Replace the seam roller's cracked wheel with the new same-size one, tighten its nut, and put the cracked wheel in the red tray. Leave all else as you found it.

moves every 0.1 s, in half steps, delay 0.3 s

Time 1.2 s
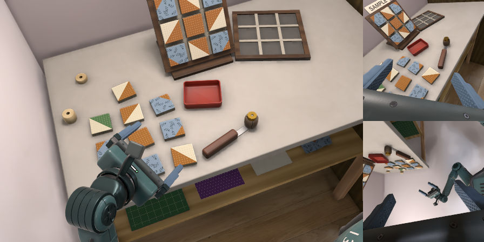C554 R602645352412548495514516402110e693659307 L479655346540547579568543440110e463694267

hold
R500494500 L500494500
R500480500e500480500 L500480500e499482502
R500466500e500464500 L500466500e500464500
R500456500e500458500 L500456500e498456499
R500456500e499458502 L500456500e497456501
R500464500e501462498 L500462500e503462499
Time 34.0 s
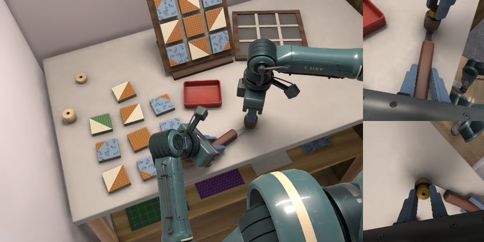C554 R534697394501600500485500401023e608641378 L512704376557571542559500420023e490692284

R498502498500390500500
R498502498500390500500
R498502498500390502500
R498502498500390502500
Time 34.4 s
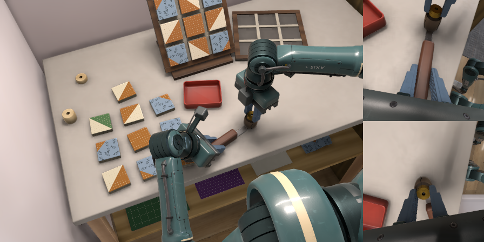C554 R534697394500600500571500430023e608638379 L512704376557571542559500420023e490692284

R498502498500390502500
R498502498500392502500
R498502498500392502500
R498502498500390502500
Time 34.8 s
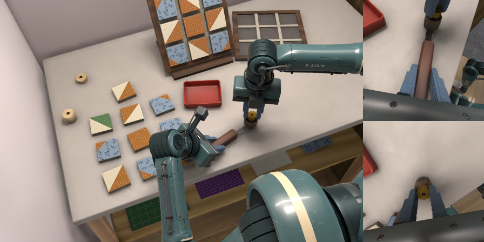C554 R534696394500600500600500506023e608636380 L512704376557571542559501419023e490692284

R498502498500398500500
R498502498498436500500e500504498
hold
hold
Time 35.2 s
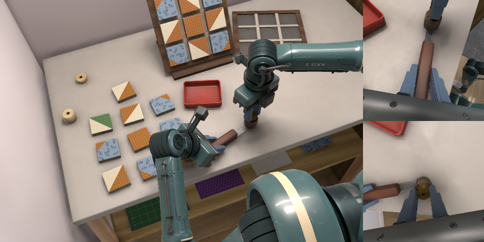C554 R534696394500600501563499577023e608634380 L513704376557571542559500419023e490692284

R498502498500500502500
hold
hold
R498502498498500502510
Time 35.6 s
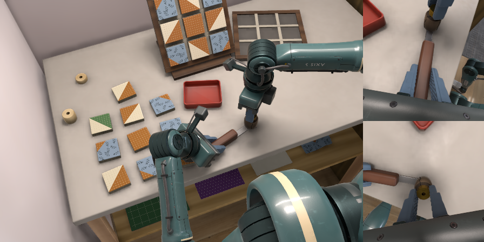C554 R534696394500600501547499588023e608635380 L513704376557571542559500419023e490692284

hold
hold
R500500502500502500500
R502500502500510500500
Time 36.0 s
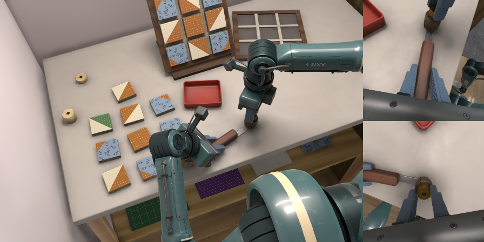C554 R534697393500600500547500588030e608635380 L513704376557571542559500419023e490692284

R500500500500548500500
R500498500500588500500
R500498500500604500500
R502500500500608500500
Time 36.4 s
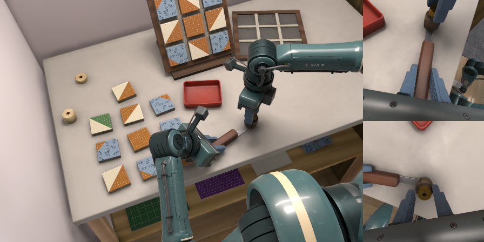C554 R534697394500600500554500584033e608635380 L513704377557571542559500419023e490692284

R500502500498610500500
R500502500498610500500
R500500500500608500500e498514498
R500498500500608500500
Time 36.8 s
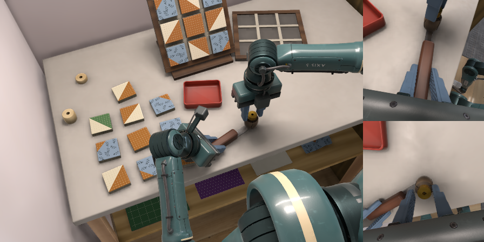C554 R534697394500600500600500510033e608636380 L513704377557571542559500419023e490692284

R500500500500610500500
R500500500500610500500
R500500500500610500500
R500500500500608500500
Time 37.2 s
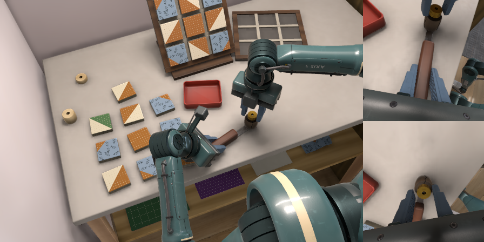C554 R534696394500600500581500441033e608638379 L513704377557571542559500419023e490692284

R500500500498608500500
R500500500498610500500
R500500500500610500500e499516496
R500500500500608500500
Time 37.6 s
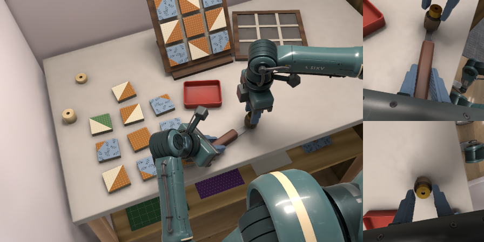C554 R534697394500600500510500401033e608640379 L513704377557571542559500419023e490692284

R500500500500610500500
R500500500500610500500
R500500500500608500500
R500500500498608500500
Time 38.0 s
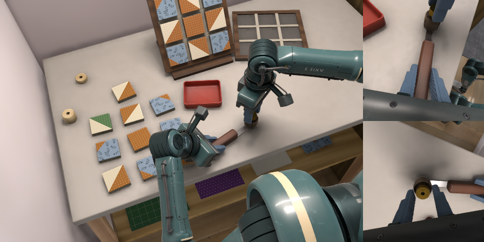C554 R534697394500600500433500426033e608643378 L513704377557571542559500419023e490692284

R500500500498610500500
R500500502500610500500e496520491
R500500500500608500500
R500502500498608500500
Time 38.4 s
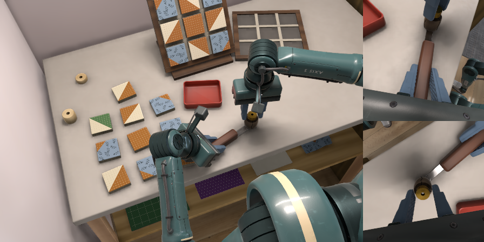C554 R534697393500600500400500501033e608645377 L513704377557571542559500419023e490692284

R500500500498610500500
R500500500500602500500
R500500500500562500500
R500500500500520500500
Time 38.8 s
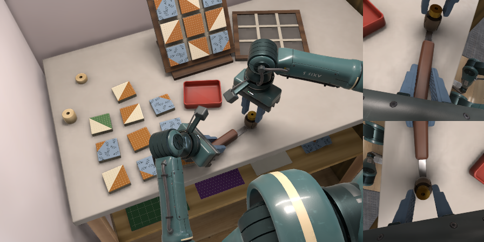C554 R534697394500600500442500581033e607650375 L513704377557571542559500419023e490692284

hold
R500500500500500500467
hold
hold
